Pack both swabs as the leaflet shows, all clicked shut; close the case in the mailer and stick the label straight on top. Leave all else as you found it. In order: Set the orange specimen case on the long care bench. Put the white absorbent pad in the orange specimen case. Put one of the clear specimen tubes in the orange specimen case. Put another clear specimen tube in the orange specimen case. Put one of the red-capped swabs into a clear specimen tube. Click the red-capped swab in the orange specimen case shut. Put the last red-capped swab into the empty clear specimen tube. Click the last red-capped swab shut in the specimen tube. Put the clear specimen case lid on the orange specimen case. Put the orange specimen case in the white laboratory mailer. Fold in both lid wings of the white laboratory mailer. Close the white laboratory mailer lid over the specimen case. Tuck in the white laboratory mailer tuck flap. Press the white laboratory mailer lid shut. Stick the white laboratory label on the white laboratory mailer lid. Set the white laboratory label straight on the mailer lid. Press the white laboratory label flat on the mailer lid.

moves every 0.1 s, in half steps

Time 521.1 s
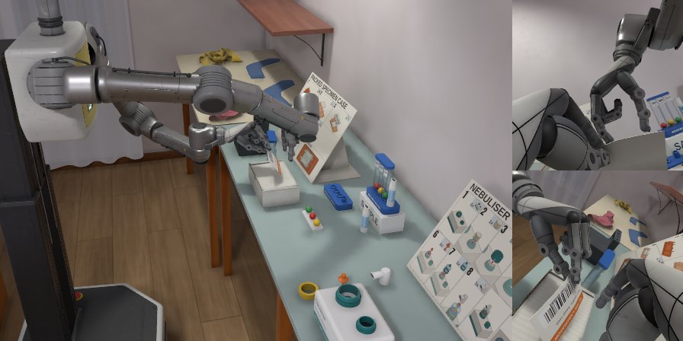C528 R526698651495600501482498598033t513517634i516585635m507547580r489543571e471616579 L508699661579559482438577482000t518455634i518445635m507452568r489453560e385698720

R507516503e491552521 L521514509482504496500t500481492
R506512501e491544521 L519518509486502498500t500481492
R500508500 L511522505492502499500t500481492
L501522502t500482492
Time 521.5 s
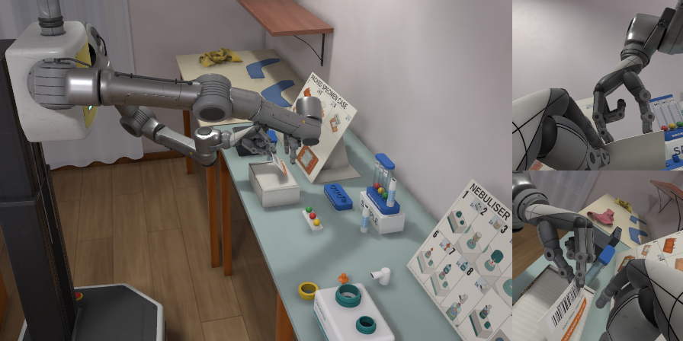C528 R528701652495600501482498598033t513517634i516585635m507547580r489543571e470623582 L513704663579555475440576476000t518455634i518445635m507452568r489453560e386699719

L494522499500500503500t500482492
R496496498500502500500 L490518497504500505500t500482492
L489516495506500505500t500481492
L486514495507500510500t500481493
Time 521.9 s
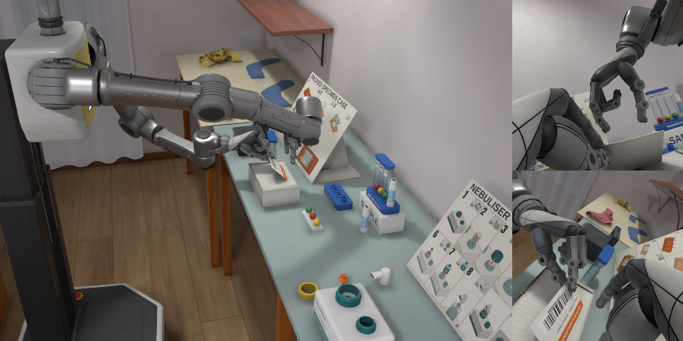C528 R528701652495600501482498598033t513517634i516585635m507547580r489543571e470623582 L511708662578559476437574478000t518456633i518445635m507452568r489453560e385699718

L486512495507500513500t500481493
L486512495508502514500t500481493
L489514495508502514500t500481492
L491512494505500514500t500481492
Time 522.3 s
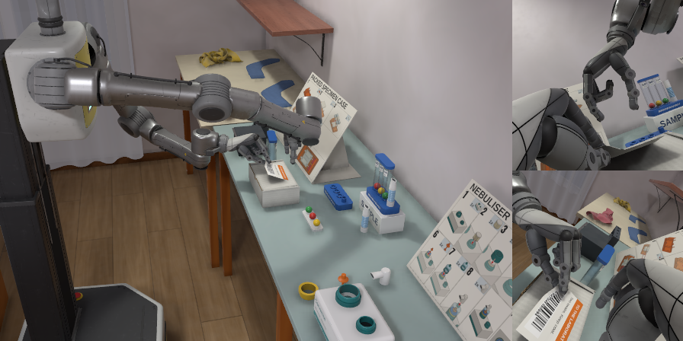C528 R528701652495600501482498598033t513517634i516585635m507547580r489543571e470623582 L509711661572566478430569482000t518455634i518445635m507452568r489453560e384699719

L492510496504500512500t500481492
L493508497504500509500t500482492
L496504498502500506500t500482492
L496502498t500482492
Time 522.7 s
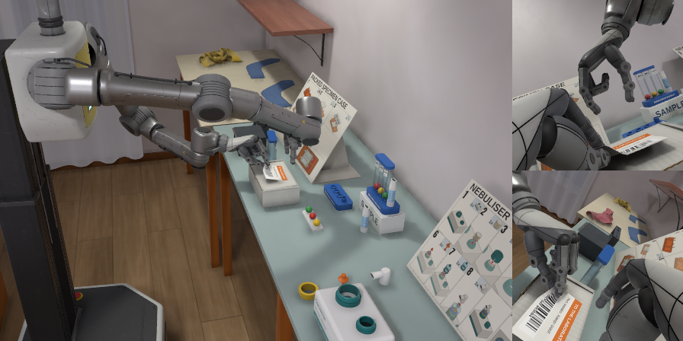C528 R528701652495600501482498598033t513517634i516585635m507547580r489543571e470623582 L508714661567572479426565483000t518455633i518445635m507452568r489453560e385698720

L497500500501500502500t500481492
Lt500481493
Lt500481493
R493500497 Lt500481492
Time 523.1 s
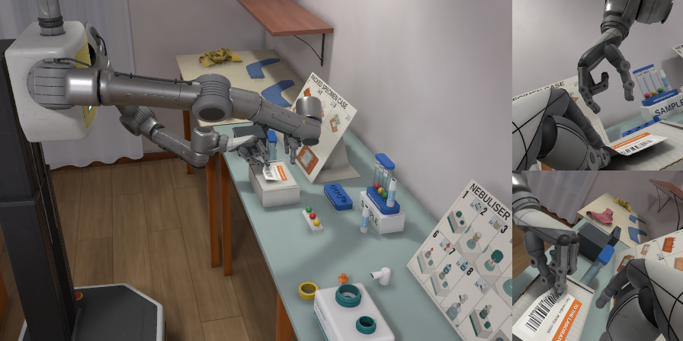C528 R528701652495600501482498598033t513517634i516585635m507547580r489543571e470623582 L508714661566572480425564483000t518455634i518445635m507452568r489453560e386698720

R492506499 L498498497500498500500t500481492
R487514502 L498498497500496500500t500481492
R479528505 Lt500482492
R475540506 Lt500482492
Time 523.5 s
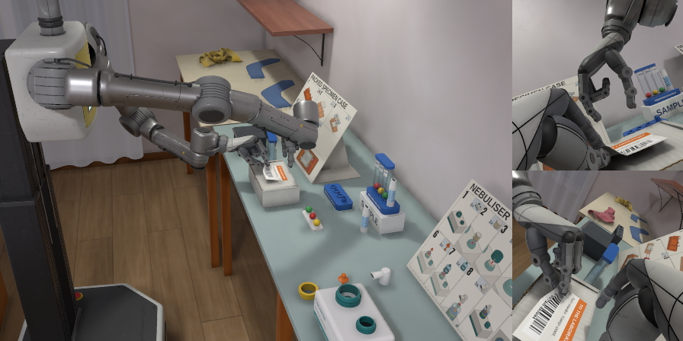C528 R525706653495600501482498598033t513517634i516585635m507547580r489543571e470624582 L507714661567572481426564482000t518455634i518445635m507452568r489453560e386698719

R473544507 L497498500t500482492
R475542506 Lt500481492
R480536502 Lt500481493
R487528499 Lt500481493
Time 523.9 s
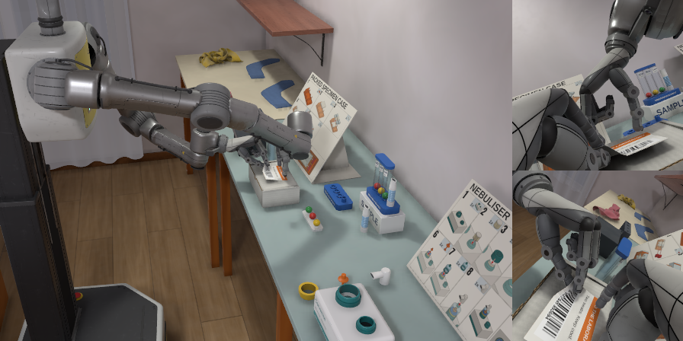C528 R521714654494600501482498598033t513517634i516585635m507547580r489543571e469629582 L507714661567572481426564482000t518456633i518445635m507452568r489453560e385699719

R492518499 Lt500481493
R493512497 Lt500481492
R495508496 Lt500481492
R496510498 L499498498t500481492
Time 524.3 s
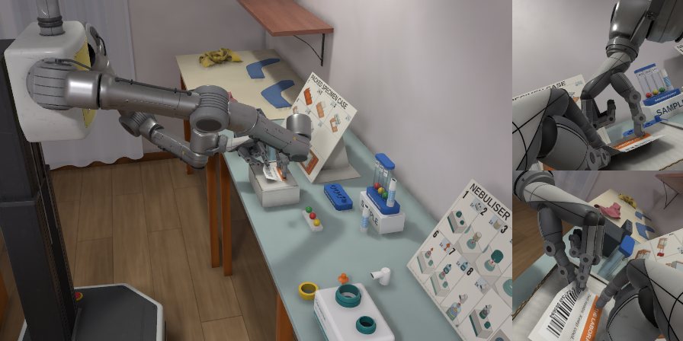C528 R521716654495600501482499598033t513517634i516585635m507547580r489543571e469631582 L507714661567572481426564482000t518455634i518445635m507452568r489453560e385698719

Lt500482492
Lt500482492
Ri500500501 Lt500482492
Lt500481492
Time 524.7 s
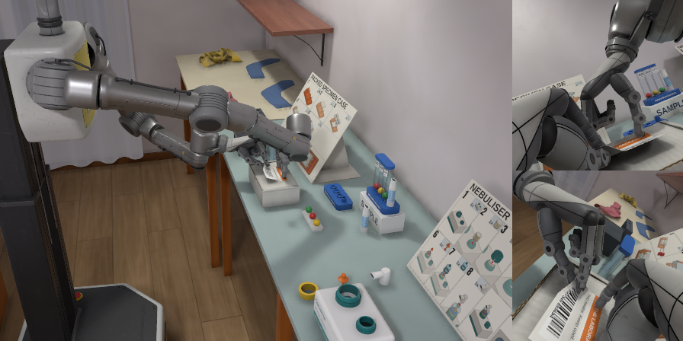C528 R521716654495600500482499598033t513517634i517585635m507547580r489543571e468631583 L507714661567572481426564482000t518455633i518445635m507452568r489453560e386699719

Lt500481492
Ri499500500 Lt500481492
Lt500486495i503516494
Lt500495498i501506498
Lt500501500i498500500
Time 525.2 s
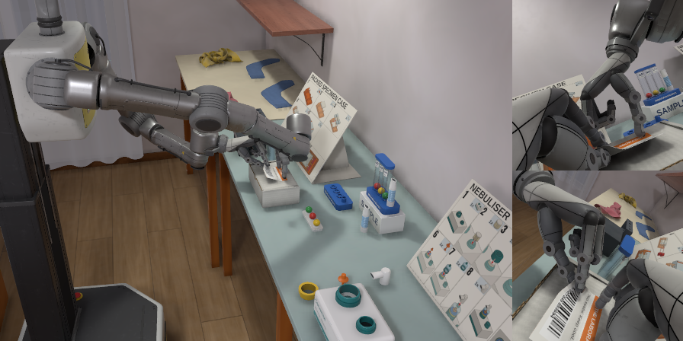C528 R521716654495600500482499598033t513517634i516584636m507547580r489543571e468631583 L507714661567572481426564482000t518456634i523444636m507452568r489453560e386699719

hold
Lt500501500i499499500
Li500499499
Lt500503500i500497499
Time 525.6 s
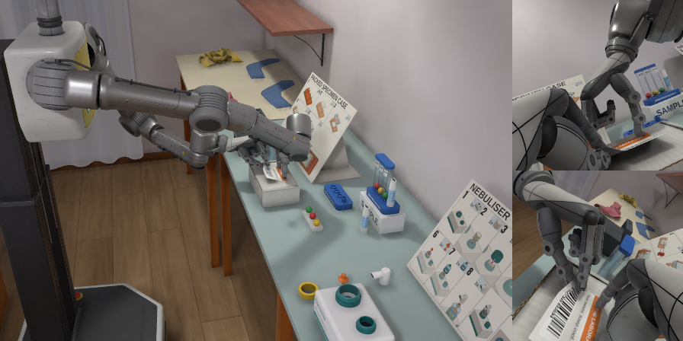C528 R521716654495600500482499598033t513517634i516584636m507547580r489543571e468631583 L507714661567572481426564482000t517458634i519443636m507452568r489453560e386699719

Lt499508500i498490499m500501504r500501503
Ri500500499 Lt498510500m500500505r500503507
Lt498510500m500503506r500503507
Lt499507500m500501507r500502507
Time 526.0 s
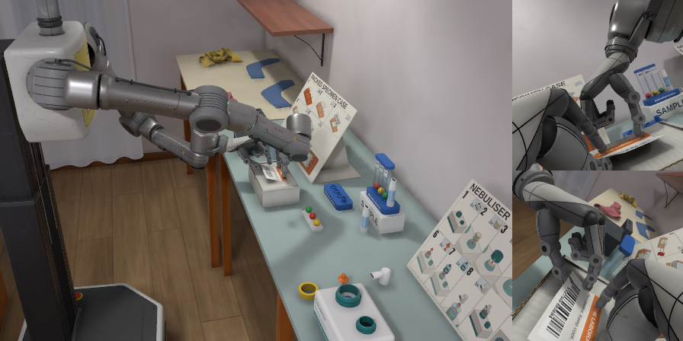C528 R521716654495600500483499598032t513517634i516584635m507547580r489543571e468631583 L507714661567572481426564482007t516466634i517434635m507453573r489456566e386699719

Li500500501m500500506
Lr500500503
Ri500500501
Lt500502501m500500502
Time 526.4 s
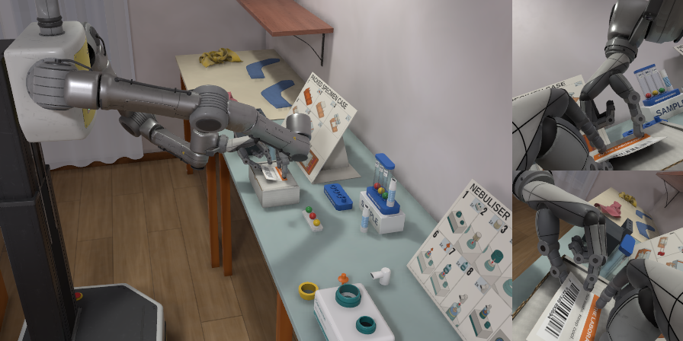C528 R521716654495600500483499598032t513517634i516584635m507547580r489543571e468631583 L507714661567572481426564482010t515469634i517434636m507453579r489456571e386699719

L494498502t500501501
L491498501
L488498501t500500501
L487496499
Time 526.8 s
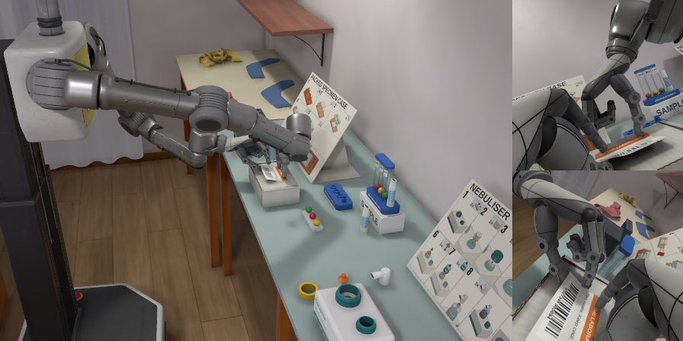C528 R521716654495600500483499598032t513517634i516584636m507547580r489543571e468631583 L506714661567572481426564482010t515469634i517434636m507453580r489456571e385699720

L486494501t500498500
Ri500501500 L483494500t501497500
L476490505
L470484509t501497500
